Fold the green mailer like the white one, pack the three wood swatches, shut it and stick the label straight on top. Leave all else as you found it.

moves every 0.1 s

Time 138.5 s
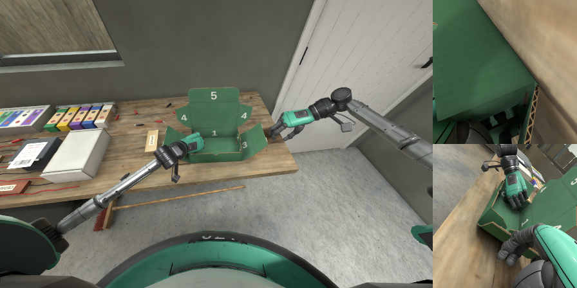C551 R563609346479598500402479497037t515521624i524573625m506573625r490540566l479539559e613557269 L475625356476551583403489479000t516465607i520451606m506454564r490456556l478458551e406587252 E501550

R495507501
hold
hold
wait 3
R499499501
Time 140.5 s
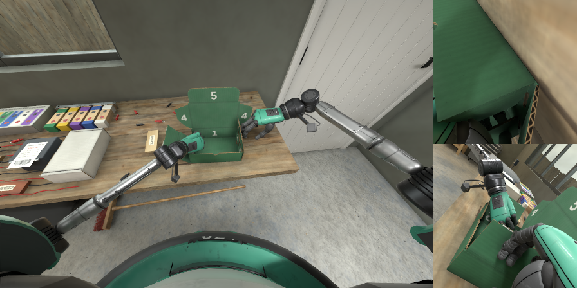C551 R532605345465594499406465497037t515521624i524573625m506573625r491540566l479539559e606563274 L475625356476552582403489479000t516465606i520451606m506454564r490456556l478458551e405587252 E501550

R471513500500500501500m500501501 L497507502503501500500
R475514500500500489500 L497506502502501500500
R482513501500500482500i500504501 L497506502
R490510501500500481500 L497506502502500500500
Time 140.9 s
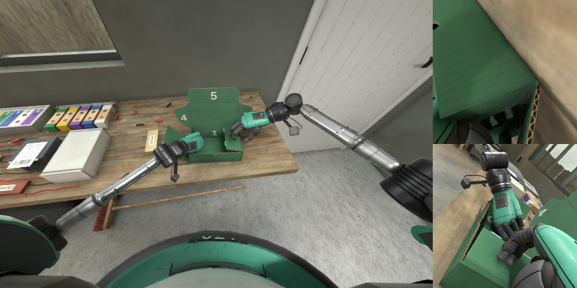C551 R523610344473596499404473497036t515521624i523572625m506571625r491540566l479539559e601564277 L475625356477553582403489480000t516465606i520451606m507454564r490456556l478458551e405586253 E501550

R496508501500500481500
R498507500501500482500m500503501
R500508501503500485500i500499500m501503501
R501509501505500489500
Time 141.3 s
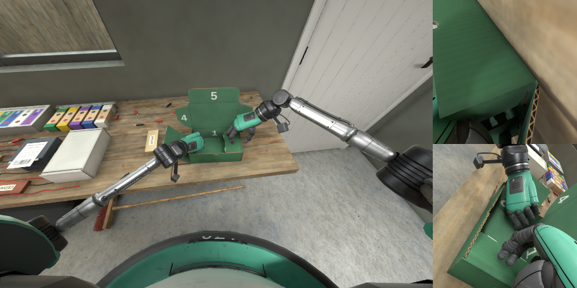C551 R523613345497600502400497497038t515521624i523574625m506573625r491540566l479539559e600561282 L475625356477553582403489480000t516465606i520451606m507454564r490456556l478458551e405586253 E501550

R503510502507501491500e504495500
R503511501508501492500e505495499
R502515500510501490500
R500518500512502488500m499499500
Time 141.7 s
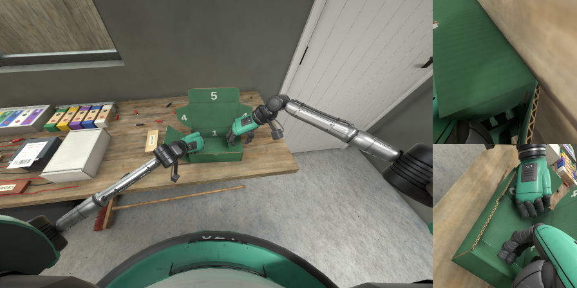C551 R524616345509599513400509498039t515521624i523574625m507575626r491540566l479539559e601559281 L475625356477553582403489480000t516465606i520451606m507454564r490456556l478458551e405586253 E501550

R499513500509501491500
R500506501m499498499
R501502501501500499500
Ri501499500
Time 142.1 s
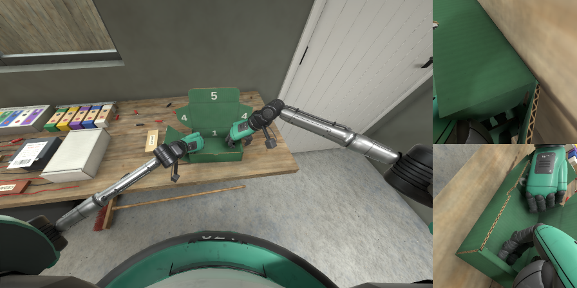C551 R524619345516596522401517500038t515520624i523574625m506574625r491540566l479539559e602559281 L475625356477553582403489480000t516465606i520451606m507454564r490456556l478458551e405586253 E501550

hold
hold
R499507501502501497500t500504500i500501500m501500500
R497512500505501494500
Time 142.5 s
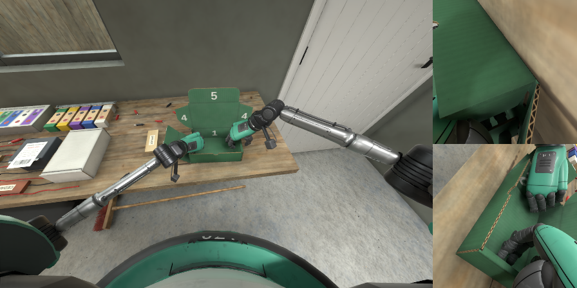C551 R524620345517596523402518501038t515521624i524574625m506574625r491540566l479539559e601559281 L475625356477553582403489480000t516465606i520451606m507454564r490456556l478458551e405586253 E501550

R497512500505501494500t500504500
R499508500504501496500t500503500m500500501 L497505502501500500500
R502505501t500503500i499500500
Rt500503500m499500500
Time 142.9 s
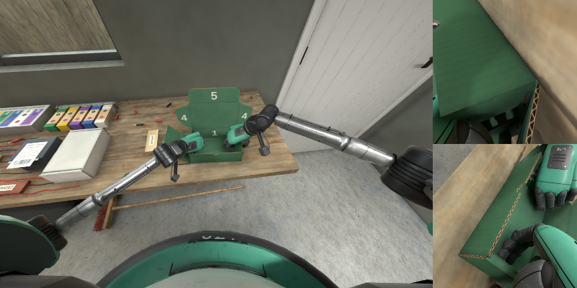C551 R523622345523593528403523504035t515526624i524576625m507575626r491540566l479539559e601560281 L475625356477553582403489480000t516465606i520451606m507454564r490456556l478458551e405586253 E501550

R504503501t500503500
Rt500503500i501500500
R505503501t500503500
R506503502
Rt500502500i499500500
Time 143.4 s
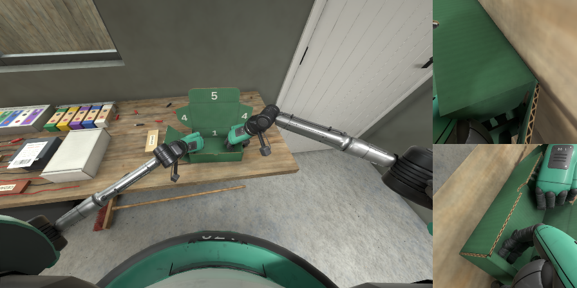C551 R524622345523593528403523503032t515530624i524577625m506577625r490540565l479539559e601560281 L475625356477553582403489480000t516465606i520451606m507454564r490456556l478458551e405586253 E501550

Rt500502500i499500500m500499500
R505504501m500499500
R505504501499500501500t500502500i500500501m500499500
R506503501499498507500i501500500m500499500
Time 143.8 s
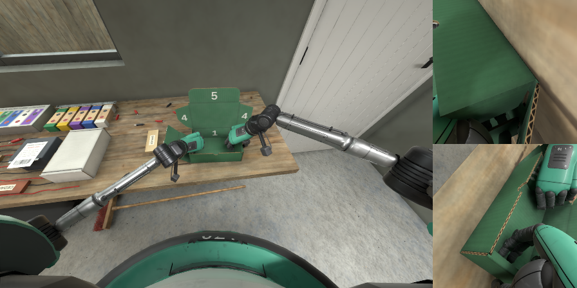C551 R524622345522593528403522503032t516532624i523579625m506578626r490540565l479539559e602560281 L475625356477553582403489480000t516465606i520451606m507454564r490456556l478458551e405586253 E501550

R507502501499496514500i500499500
R508501502499496518500t499502501
R507500502499496518500i500499500
R505500502500497512500t500503500
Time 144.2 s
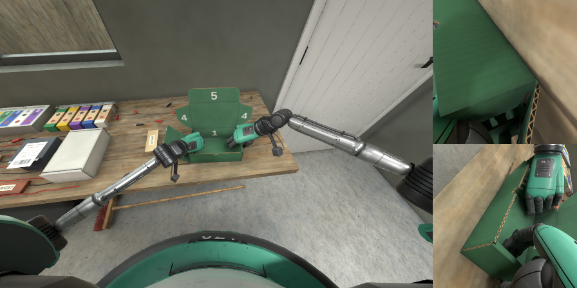C551 R525622345500596528400501497030t515534625i524580626m506579626r490540565l479539559e606561275 L475625356477553582403489480000t516465607i520451606m507454564r490456556l478458551e405586253 E501550

R503501502t500505500
Rt500505500i500499500
Rt500504500
Rt500505500
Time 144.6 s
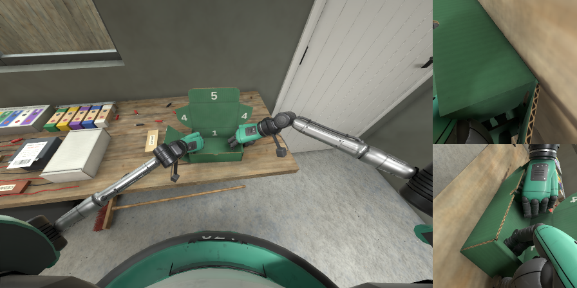C551 R525622345496596528400497495026t515539625i524580626m506579626r490540566l479539559e607562274 L475625356477553582403489480000t516465607i520451606m507454564r490456556l478458551e405586253 E501550

Rt500506498i499496500m500495499
R501501502499501499500t502519492i499489499m500488497r500500498l500501498
R502502501499502494500t504532482i498480496m500480494r500500497l500500497
R503503501500503490500t506538475i498478494m499478492
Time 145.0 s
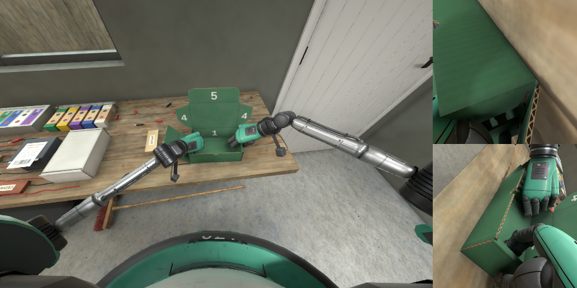C551 R525622345497596528400498496018t515543624i524577626m506576625r490540565l479539558e606561274 L475625356477553582403489480000t516465607i520451606m507454564r490456556l478458551e405586253 E501550

R505502501500501498500t506536476r500500497l501501498 L498505502
R508502501499498509500t506537477i498478495m499477493r500500497l501501498
R510501502499496516500r500500497l501501498
R509500502499496517500r499500497l500500498
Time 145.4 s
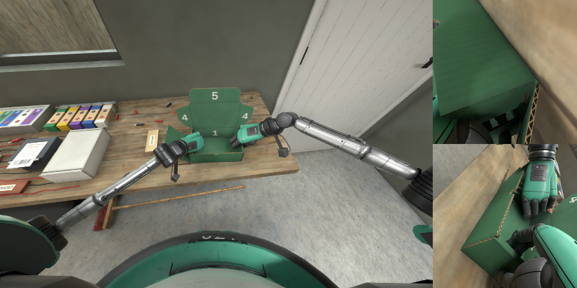C551 R526622345491596527400492494014t516546623i523575625m506574625r490541561l479540555e608562272 L475625356477553582403489480000t516465607i520451606m507454564r490456556l478458551e405586253 E501550

R507500502500498512500m499479492l500500498
hold
R503499502t504534478r500501497l500501498
hold
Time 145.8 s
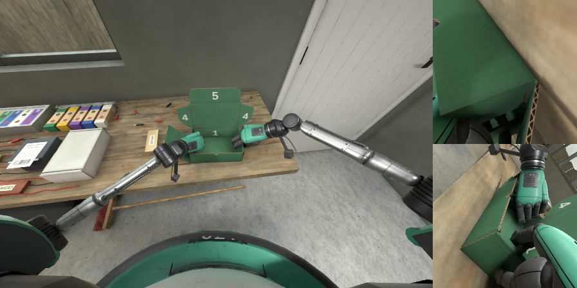C551 R527622345481594527402483491012t516547623i523574625m506573626r490542560l479540553e608564270 L475625356477553582403489480000t516465607i520451606m507454564r490456556l478458551e405586253 E501550

hold
hold
R500500501499503494500m500480491r500500498l500501499e501491506
R498500501499505486500
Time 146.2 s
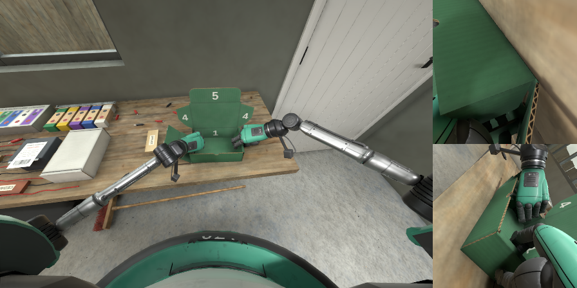C551 R527622345484595527401486492012t516547623i523574625m506573626r490544559l479541552e608563271 L475625356477553582403489480000t516465607i520451606m507454564r490456556l478458551e405586253 E501550

R496502501499506482500
R496503501500505484500t503534478r500499498
R500503501500502496500
R504502501499498509500
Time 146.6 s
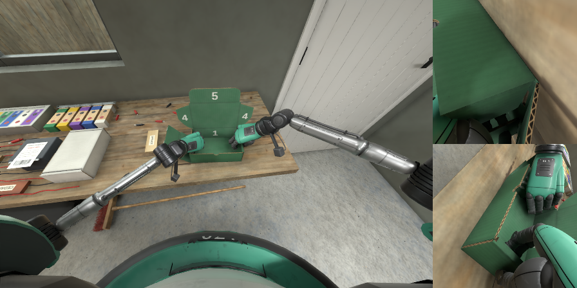C551 R526622345502596529400503497009t516546623i523570624m506570623r490544556l478542551e607559275 L475625356477553582403489480000t516465607i520451606m507454564r490456556l478458551e405586253 E501550

R506502501499496516500t504535477i499486497m499485495
R507501502499496518500
R506500502499498513500
Rt503537477i499484495m500482493r500499498
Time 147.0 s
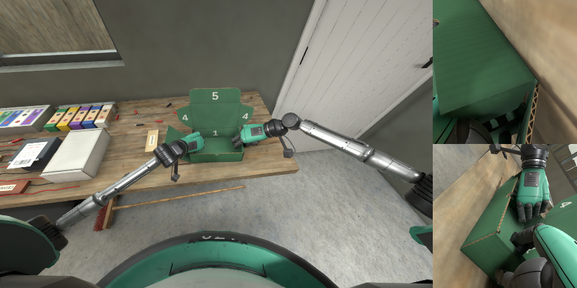C551 R527622345481594527402483491008t516547623i523570625m506570625r490544558l478542551e608563271 L475625356477553582403489480000t516465607i520451606m507454564r490456556l478458551e405586253 E501550

hold
Rt503538477i498483495m500481492
hold
hold
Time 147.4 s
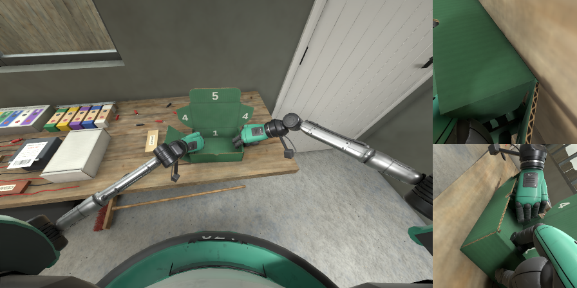C551 R527622345481594528402483491006t516548623i524569625m507569625r490544558l478542551e608563271 L475625356477553581403489480000t516465607i520451606m507454564r490456556l478458551e405586253 E501550

hold
hold
R499500501499502495500t500520490i499492498m499491496r500500499
R496500501499504490500t500500499i500501500m500500501r500500499
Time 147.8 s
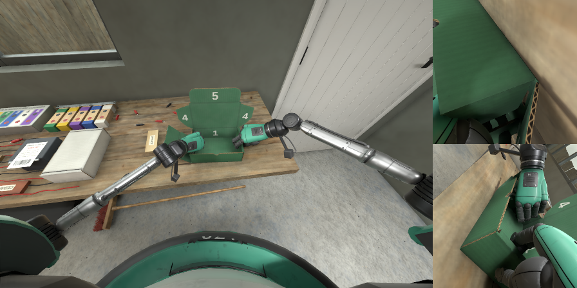C551 R527622345483595528401485492006t516548623i523569625m507569625r490544558l478542551e608562271 L475625356477553581403489480000t516465607i520451606m507454564r490456556l478458551e405586253 E501550

R493500500499505486500t500499500m500501500r500500501
R492500500498505486500t500498500i500501500m500501500r500500501
R492500500499504485500t500499500i500502500m500502499e492491516
R491500500499504485500t500499500i500503500m500503500e490492517
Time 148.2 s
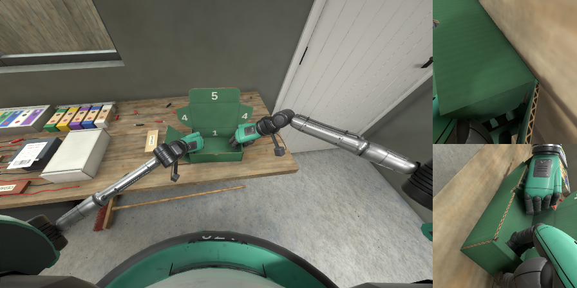C551 R526622345504596528400505498012t516543624i524571625m507571625r490544558l478542551e606559276 L475625356477553581403489480000t516465607i520451606m507454564r490456556l478458551e405586253 E501550

R491500500500504485500t500487500i500509500m500508500r500498503l500498502
R491500501500504487500t500478499r500499503l500499502
R494499501500503491500t500476498i500505500m499504500r500497504l501498505
R497499501500501496500t500488499i500500501m499499500r500499503l500500504
